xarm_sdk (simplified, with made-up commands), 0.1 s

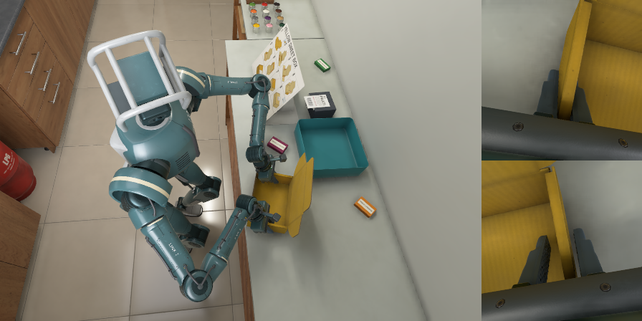R 478 -137 33, 53 -1 -85, 2 -100 2, 30. L 471 78 22, 52 1 -85, 2 -100 0, 10. Base. Camera 366 -499 1142, -5 49 -87, 98 20 6
right.set_servo_cartesian([478.3, -136.7, 33.0, 178.5, -31.9, 2.1])
right.set_gripper_position(231)
left.set_servo_cartesian([471.2, 78.0, 22.1, -179.9, -31.5, 1.2])
left.set_gripper_position(74)
base.move(0.0, 0.0, 0.0)

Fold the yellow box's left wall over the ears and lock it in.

right.set_servo_cartesian([479.6, -136.7, 32.6, 178.5, -31.8, 2.1])
left.set_servo_cartesian([472.0, 77.5, 16.0, -180.0, -32.4, 1.2])
left.set_gripper_position(65)
base.move(0.0, 0.1, 0.0)
